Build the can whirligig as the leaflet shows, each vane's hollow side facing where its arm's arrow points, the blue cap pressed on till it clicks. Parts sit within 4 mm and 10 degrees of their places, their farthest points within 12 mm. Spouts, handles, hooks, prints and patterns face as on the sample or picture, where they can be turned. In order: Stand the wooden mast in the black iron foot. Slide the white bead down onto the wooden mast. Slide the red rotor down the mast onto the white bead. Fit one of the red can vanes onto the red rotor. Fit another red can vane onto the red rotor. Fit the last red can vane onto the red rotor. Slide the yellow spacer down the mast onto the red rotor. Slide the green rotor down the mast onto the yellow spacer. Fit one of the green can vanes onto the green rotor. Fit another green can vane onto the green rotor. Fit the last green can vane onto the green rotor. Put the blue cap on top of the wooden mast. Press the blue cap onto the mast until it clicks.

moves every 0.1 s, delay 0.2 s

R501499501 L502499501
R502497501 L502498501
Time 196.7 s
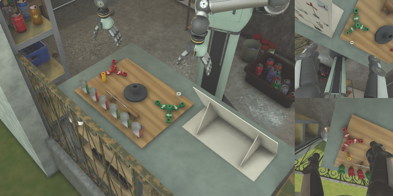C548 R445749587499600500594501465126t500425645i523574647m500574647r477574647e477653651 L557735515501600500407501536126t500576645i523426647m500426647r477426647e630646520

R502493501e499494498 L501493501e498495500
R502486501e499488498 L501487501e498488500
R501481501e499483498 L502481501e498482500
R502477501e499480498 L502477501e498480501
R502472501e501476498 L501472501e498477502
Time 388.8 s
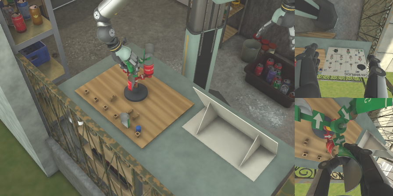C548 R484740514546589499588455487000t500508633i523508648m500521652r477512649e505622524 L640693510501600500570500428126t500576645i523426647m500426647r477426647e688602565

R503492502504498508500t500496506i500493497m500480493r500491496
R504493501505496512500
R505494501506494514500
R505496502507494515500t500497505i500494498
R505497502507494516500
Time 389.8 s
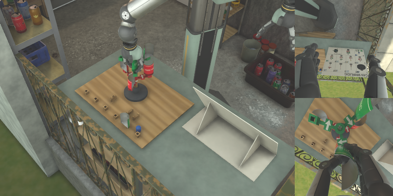C548 R486735515507598520600493496000t500507634i523508648m500520652r477512649e541618508 L640693510501600501570500428126t500576645i523426647m500426647r477426647e688602565

hold
R500499501
Ri500496498m500483494r500493497
Rt500503499i500496498m500488496r500498499
hold
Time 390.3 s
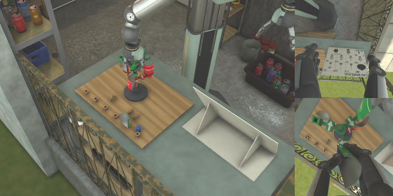C548 R486735515501597523600499498000t500502639i523507648m500515650r477507647e547619507 L640693510501600500570500428126t500576645i523426647m500426647r477426647e688602565

hold
hold
R501499501499499498500
R501499501499498495500
R501499500499497491500
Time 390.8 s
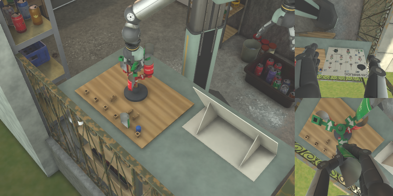C548 R486735515502597523600499498000t500503639i523506647m500515650r477507646e547619507 L640693510501600500570500428126t500576645i523426647m500426647r477426647e688602565

R502499499498495487500r500499500
R502499498497494485500
R502499498497495485500
R502499499498496489500
R502499500499498494500
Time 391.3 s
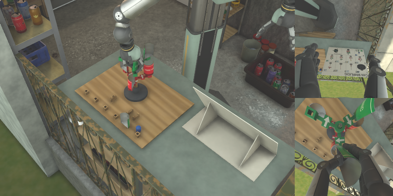C548 R487735513520596520597478506000t500503639i523506647m500515650r477507647e534618510 L640693510501600500570500428126t500576645i523426647m500426647r477426647e688602565

R502498500499499497500
R502498501
hold
hold
hold
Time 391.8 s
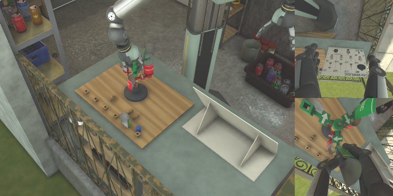C548 R488735512528594519595469510000t500503639i523506647m500515650r477507647e527618512 L640693510501600500570500428126t500576645i523426647m500426647r477426647e688602565

R500500502500502500500
R500501502500503500500
R500502501500503501500
R500502501500502501500
R501503502
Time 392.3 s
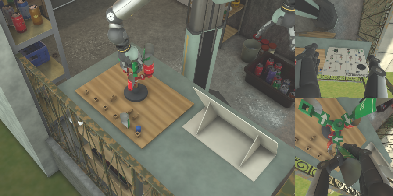C548 R487735513529594518595469507000t500503639i523506647m500515650r477507647e526619513 L640693510501600500570500428126t500576645i523426647m500426647r477426647e688602565

R501503502500501500500
R501503502
R500503501
hold
hold
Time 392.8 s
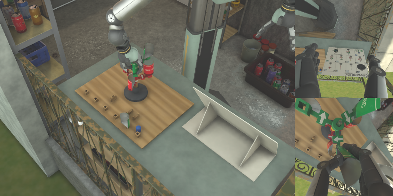C548 R488737513529594518595470505000t500503639i523506647m500515650r477507647e525620512 L640693510501600500570500428126t500576645i523426647m500426647r477426647e688602565

hold
R501502501501500499500
R501504500502499499500
R500506500502500498500
R500507500502500497500
R500508501
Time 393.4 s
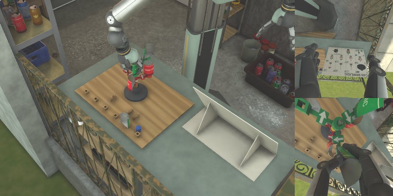C548 R488739512529593520595469505000t500503639i523506647m500515650r477507647e524621512 L640693510501600500570500428126t500576645i523426647m500426647r477426647e688602565

R500508501500500499500
R501508501500501499500
R501509502
R501509502t500498503i500493497m500484494r500495498
hold
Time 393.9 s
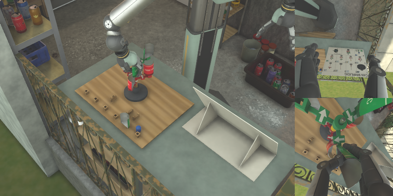C548 R487741512532592522594466504000t500504638i523506647m500515650r477507647e520624513 L640693510501600500570500428126t500576645i523426647m500426647r477426647e688602564

hold
R500510502
R501511502
R501512502
R501513502
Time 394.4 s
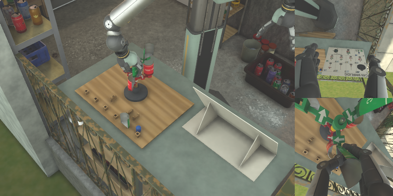C548 R487741512532592522594466504000t500503638i523506647m500514650r477506647e520624513 L640693510501600500570500428126t500576645i523426647m500426647r477426647e688602564

hold
hold
R500510502
R500507502
R501504502
R501502502
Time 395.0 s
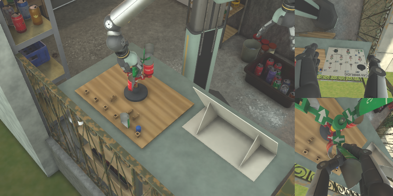C548 R487742512532592522594466504000t500504638i523506647m500515650r477506647e520624513 L640693510501600500570500428126t500576645i523426647m500426647r477426647e688602564

R501502502
hold
hold
R503501503500497499500
R505500504500495499500
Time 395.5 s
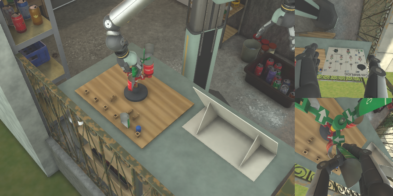C548 R487741512533592522594466504000t500503639i523505647m500514650r477506646e520624513 L640693510501600500570500428126t500576645i523426647m500426647r477426647e688602564

R508499506500491499500
R511497508500486500500
R513497509500483500500
R514499509500482500500t500501500i500497498m500487494r500497498
R513500508500481500500
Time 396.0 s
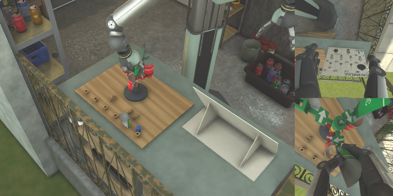C548 R490741513530592525592466517000t500502640i523504646m500513650r477506646e526624510 L639693509501600501570500428126t500576645i523426647m500426647r477426647e688602565

R512500508501481500500
R511500508501482500500
R511500508500482500500
R511500510500482500500
R510500510500482500500
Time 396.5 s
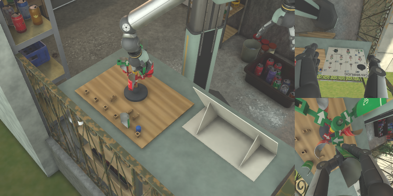C548 R496740517519592534581466547000t500501640i523504646m500513649r477506646e543627504 L640693510501600500570500428126t500576645i523426647m500426647r477426647e688602565

R509500510500482500500e529508497
R509500511500482500500i500498499m500488495r500498499e528507499
R509500512500482500500
R508500512500481500500
R507500512500482500500
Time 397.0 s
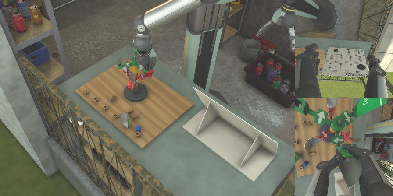C548 R501740521506592538560466572000t500501640i523504646m500513649r477506646e560631502 L640693510501600501570500428126t500576645i523426647m500426647r477426647e688602565

R506500513500482500500t500503499i500498500
R505500513500481500500
R505500513500482500500
R504500513500482500500
R503500514500482500500
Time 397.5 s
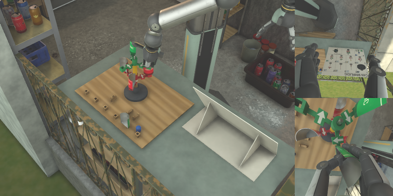C548 R504740527493592538534466588000t500501639i523504646m500513649r477506646e576637503 L640693510501600500570500428126t500576645i523426647m500426647r477426647e688602565

R502500514500482500500
R501501514500482500500
R500500513500483500500
R499500512500485500500
R499500509500489500500
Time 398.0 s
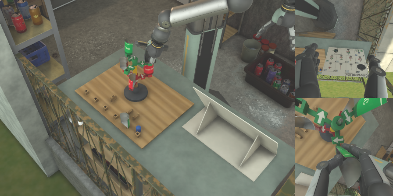C548 R505740534479592533499466594000t500501639i523504647m500513649r477506646e588642506 L640693510501600500570500428126t500576645i523426647m500426647r477426647e688602565

R500500505500493500500e505499502
R500500503e501498501
hold
hold
hold
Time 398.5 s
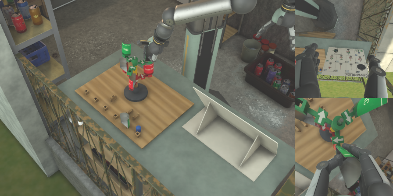C548 R505740537473592529482466592000t500501639i523504647m500513649r477506646e591644507 L640693510501600500570500428126t500576645i523426647m500426647r477426647e688602565

R500502501t500502499i500499499m500494498r500499500
R500504501t500501500i500499500m500499500r500500501
R500502501t500499500i500501500m500501500r500501500
R500500501t500498501
R499497501i500501499m500500499r500501499
R500493501t500497501i500501500m500500499
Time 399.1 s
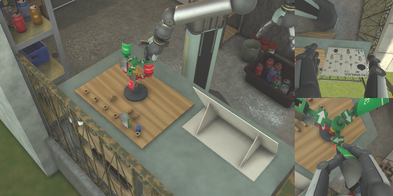C548 R505740538473592529482466592000t500502639i523505647m500515650r477507647e591644507 L640693510501600500570500428126t500576645i523426647m500426647r477426647e688602565

R500489501t500493501i500505500m500504499r500505500
R501484502t500484504i500512500m500505498r500510500
R502476503t500480504i500513500m500506498r500512500
R501467502t500481504i500513500m500506499r500512501
R499462497498503499500t500483502i500511500m500508499r500512500
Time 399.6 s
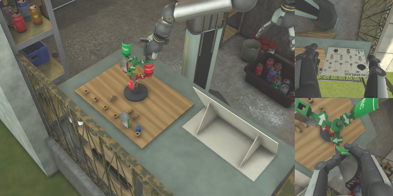C548 R504736538473592529482466592006t500494641i523511647m500518648r477512646e592641508 L640693510501600501570500428126t500576645i523426647m500426647r477426647e688602565

R495463488497507498500t500487501i500510500m500508499r500510500
R489475475497512497500
R484488462496515496500m500503500e465475495
R481502456495516496500e460483491
R482513457494516497500e458494490
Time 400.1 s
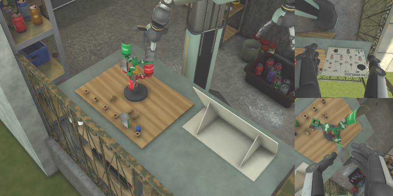C548 R503719532479594528491470595039t500472645i523528647m500528647r477528646e589627510 L640693510501600500570500428126t500576645i523426647m500426647r477426647e688602565

R483521460494516498500e458499491
R485526463494515498500e457504492
R486530467493515498500
R486533469493516499500
R485535470493516499500
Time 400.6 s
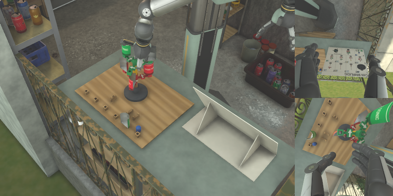C548 R493725510491597524516478596042t500470645i523529647m500529647r477529646e565623505 L639693509501600500570500428126t500576645i523426647m500426647r477426647e688602565

R485536471492515499500
R485537472492516500500
R485537473493516501500
R486538474493516501500
R487538477493515501500
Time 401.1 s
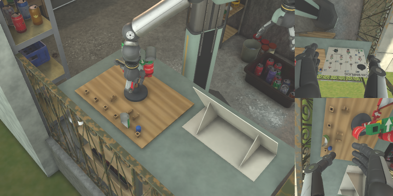C548 R484747490500599512547489588042t500470645i523529647m500529647r477529646e543631503 L639693510501600500570500428126t500576645i523426647m500426647r477426647e688602565

R488538482493514501500
R491535487494512501500
R496526494497507501500
R500515499
R501506501
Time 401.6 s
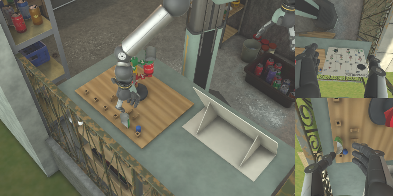C548 R478767479501600502568498574042t500470645i523529647m500529647r477529646e528646504 L640693510501600500570500428126t500576645i523426647m500426647r477426647e688602565

R501501502499500500500
hold
hold
hold
R501502502500500501500t500503500i500496500m500496500r500497500
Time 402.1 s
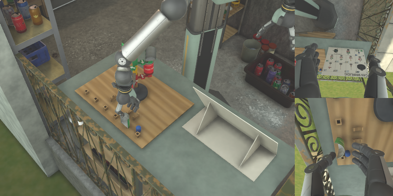C548 R477773477500600499571500571042t500470645i523529647m500529647r477529646e527649504 L640693510501600500570500428126t500576645i523426647m500426647r477426647e688602565

R502507503t500504500i500495500m500495500r500496500
R502514503499500501500t500504500i500495500m500495500r500496500e504519497
R501520502t500504500i500495500m500495500r500496500e504527499
R501523502t500504500i500495500m500495500r500496500e503530501
R501523502t500504500i500495500m500495500r500496500e501531502
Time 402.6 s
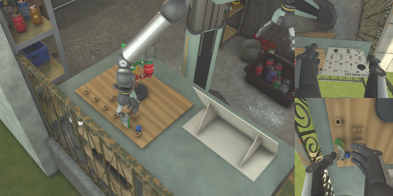C548 R477777478499600499571501571035t500473645i523525647m500525647r477526646e528653504 L640693510501600500570500428126t500576645i523426647m500426647r477426647e688603565

R501521502t500504500i500495500m500495500r500496500e501529503
R501517501t500504500i500495500m500495500r500496500e502525504
R501511501t500504500i500495500m500495500r500496500e500519503
R501507502t500504500i500495500m500495500r500496500e500513503
Rt500504500i500495500m500495500r500496500
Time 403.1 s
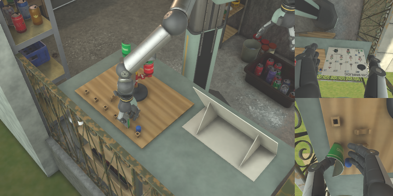C548 R477789478499600499571501571022t500478644i523518647m500518647r477520646e530668505 L640693510501600500570500428126t500576645i523426647m500426647r477426647e688602565

R501500501t500504501i500495500m500495500r500496501
Rt500504501i500495500m500495500r500496501
Rt500504500i500495500m500494500r500495500
Rt500505500i500494500m500494500r500494500
Rt500506500i500495500m500495500r500494500
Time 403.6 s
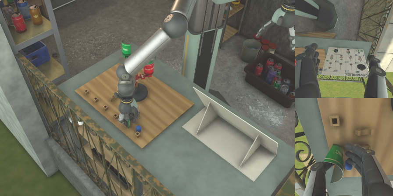C548 R477791478499600499571502571010t500483645i523511647m500511647r477515647e530671505 L640693510501600500570500428126t500576645i523426647m500426647r477426647e688602565

Rt500505500r500494500
Rt500503500m500499500r500494500
Rt500503498i500498499m500496498r500498499
Rt500507496i500496498m500494497r500498498
R501498501t500510495i500495497m500492496r500497497
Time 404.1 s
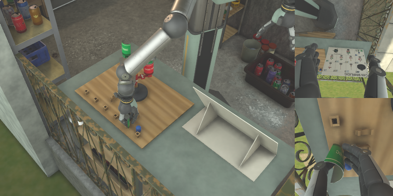C548 R477791478499600499571502571000t500489645i523505647m500506648r477506647e530671505 L640693510501600500570500428126t500576645i523426647m500426647r477426647e688602565

R501493502t500509496i500496498
R500487502i500497499m500491496
R501481501500501500500
R501476502500503500500
R501466503500509500500m500490496
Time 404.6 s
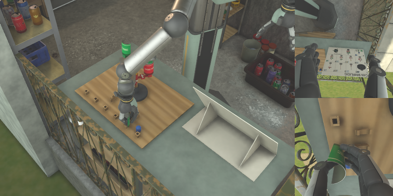C548 R477789478499600499571502571000t500491644i523499644m500506647r477503644e531669504 L640693510501600501570500428126t500576645i523426647m500426647r477426647e688602565

R502456505501514499500
R503451506501516499500
R502450508500518499500
R503449510500519499500
R503449511501518499500
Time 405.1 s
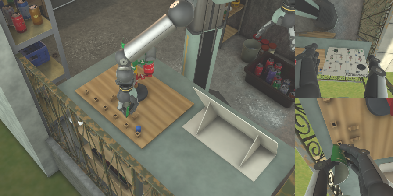C548 R478772479500600499581500559000t500491644i523499644m500506647r477503644e535653502 L640693510501600501570500428126t500576645i523426647m500426647r477426647e688602565

R503450512501518499500
R504450513500519498500
R504452517500519498500
R504453523500518499500
R505459530500518499500
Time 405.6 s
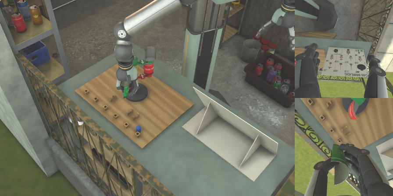C548 R479745484502600499596499527000t500491644i523499644m500506647r477503644e539630504 L640693510501600501570500428126t500576645i523426647m500426647r477426647e688602565

R506465536500519498500
R507478543500518498500
R507492546500517498500
R506509539500516499500
R504520527500514499500
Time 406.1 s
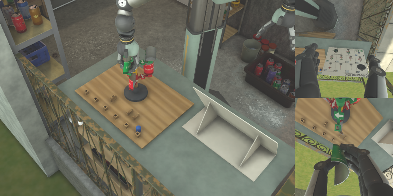C548 R482722502504600497599495488000t500491644i523499644m500506647r477503644e544613511 L640693510501600501570500428126t500576645i523426647m500426647r477426647e688602565

R502521515501508499500
R501515505501503500500
R501507502
Rt500506497i500498499
R501498502
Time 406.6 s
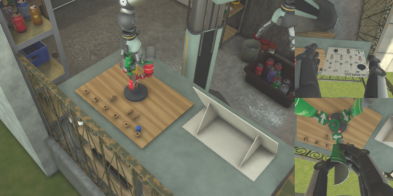C548 R484731514505600496595494468000t500491644i523499644m500506647r477503644e541615510 L639693510501600501570500428126t500576645i523426647m500426647r477426647e688602565

hold
hold
hold
hold
hold
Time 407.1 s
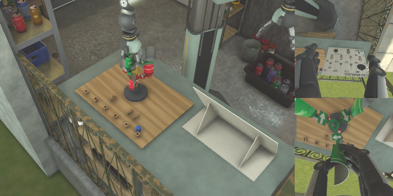C548 R484731514505600496595494468000t500491644i523498644m500506647r477503644e541615510 L640693510501600500570500428126t500576645i523426647m500426647r477426647e688602565

R501499502
hold
hold
R500500501500499499500
R499501501500498497500
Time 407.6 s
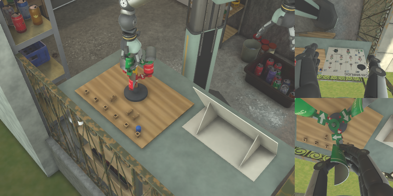C548 R484731514505600496595494468000t500491644i523498644m500506647r477503644e541615510 L640693510501600500570500428126t500576645i523426647m500426647r477426647e688602565

R499502501500497496500
R498503501500496495500
R499503500501497496500
R500504500
R501504501500499499500
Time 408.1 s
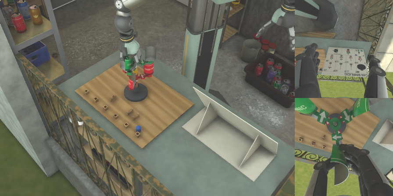C548 R483733514512599497596488473000t500491644i523498644m500506647r477503644e536616510 L640693510501600500570500428126t500576645i523426647m500426647r477426647e688602565

R501503502
R501502502
R500502502
Rt500506498m500489495
hold
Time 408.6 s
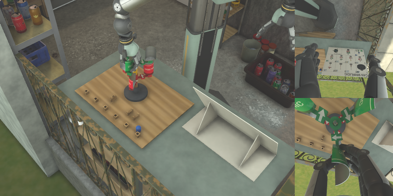C548 R484735514513599498596487474000t500491644i523498644m500506647r477503644e534618510 L640693510501600500570500428126t500576645i523426647m500426647r477426647e688602565

R501500501
hold
R501499501
R500499501501501499500
R498499500501501497500
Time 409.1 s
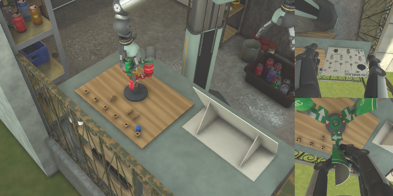C548 R483735514513599498596487474000t500491644i523498644m500506647r477503644e533619510 L640693510501600500570500428126t500576645i523426647m500426647r477426647e688602565

R497501498501501494500
R496502498501501491500
R496503499499501489500
R497505501497501487500
R498505502496501486500
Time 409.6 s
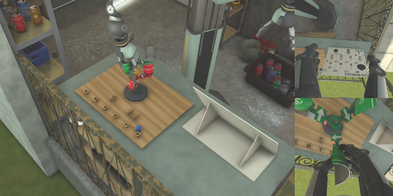C548 R482736512524597500593477472000t500491644i523498644m500506647r477503644e526619512 L640693510501600500570500428126t500576645i523426647m500426647r477426647e688602565

R499504502496501487500
R500505502497501490500
R500506502498501493500
R500507502t500504499i500498499m500487494r500499500
R501508502
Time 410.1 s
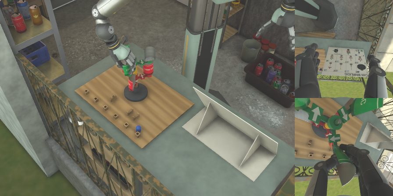C548 R482739513544589494585456473000t500492644i523498644m500507648r477503644e507624521 L640693510501600500570500428126t500576645i523426647m500426647r477426647e688602565

R501510502t500502500i500497498m500487494
R500513502
R500515502t500504498i500499500m500489496
R500516502
hold
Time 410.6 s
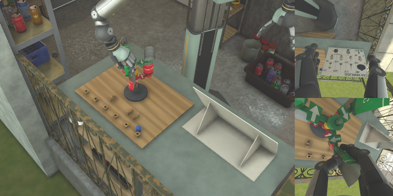C548 R482740513545589493585454473000t500496641i523499644m500510648r477502644e504626522 L640693510501600500570500428126t500576645i523426647m500426647r477426647e688602564

hold
R503508502
R503504503
R503500503
R503498503499500499500
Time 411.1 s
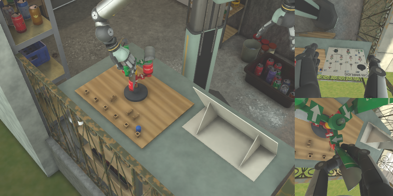C548 R481741513544589493586456473000t500500637i523501646m500512649r477504645e504627522 L640693510501600500570500428126t500576645i523426647m500426647r477426647e688603564

R503498503499500499500
hold
hold
Ri500499499m500488495
hold
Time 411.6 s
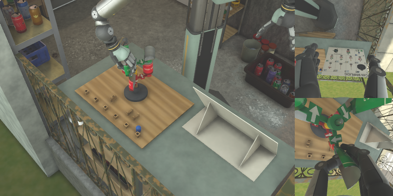C548 R482740513545589492585455474000t500499639i523501645m500511649r477504645e505625522 L640693510501600500570500428126t500576645i523426647m500426647r477426647e688602565

hold
R501498503m500494498r500499500
R501497503i500499500m500499500r500501500
R501496502t500499500i500501500m500501500
R501495502
R501494502t500499499i500501500m500500499r500501500
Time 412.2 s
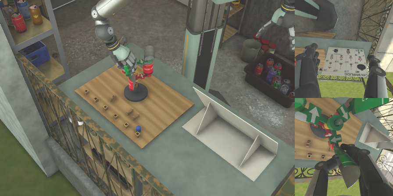C548 R482740513545589492585455473000t500498640i523501645m500511649r477504646e505625522 L640693510501600500570500428126t500576645i523426647m500426647r477426647e688602565

R501492501t500499500i500502500m500501500
R500489501t500495500i500505500m500505499r500506500e499491505
R500485501t500485503i500513501m500508498r500510501e499486508
R500476501t500481504i500515501m500509498r500513501e501481509
R499468499t500481504i500516501m500509499r500514501e505478509
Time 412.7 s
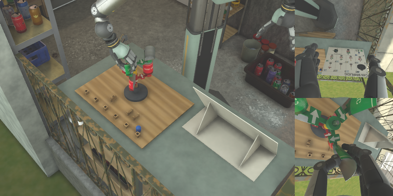C548 R482736513545589492585454473003t500494640i523505645m500515649r477508645e506622523 L640693510501600501570500428126t500576645i523426647m500426647r477426647e688602565

R499462494500498502500t500483502i500515500m500509499r500514500e509473511
R500463488501496504500t500485501i500514500m500510499r500513500e513473509
R503475474501494506500t500486501i500513500m500511500r500512500e517485498
R505491460501491507500t500488500i500511500m500510500r500511500
R508511457500490508500t500492500
